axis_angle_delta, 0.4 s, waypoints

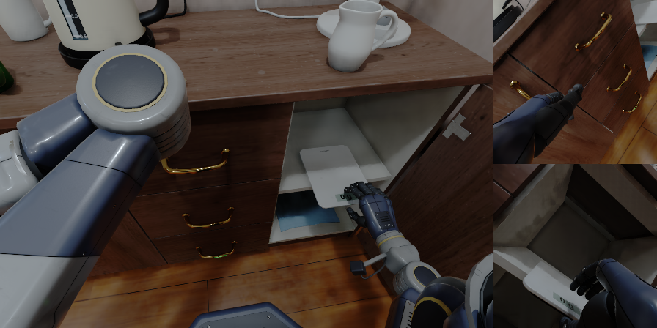R 414 -350 459, 74 0 -67, 67 0 74, 41, tips 15 19 124, 21 75 125, 4 75 125, -13 75 122, -27 78 109. L 300 275 646, 0 0 -100, -93 38 0, 0, tips 64 -95 80, 23 -81 105, 5 -84 111, -13 -79 106, -32 -69 92. Camera 108 -12 1029, 64 -10 -76, -16 -99 0

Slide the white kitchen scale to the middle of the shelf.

right position: 2.3 0.0 0.7; rotation: 0.26 0.42 0.87 0.1; gripper: 4.1; thumb: 0.0 0.0 0.0; ring: 0.0 -0.1 0.0; little: 0.0 0.0 0.0
left position: -0.1 0.0 0.0; rotation: -0.61 -0.79 0.02 0.2; thumb: 0.0 0.0 0.0; index: 0.0 0.1 0.0; middle: 0.0 -0.1 0.1; ring: 0.0 -0.1 0.1; little: 0.0 0.0 0.0
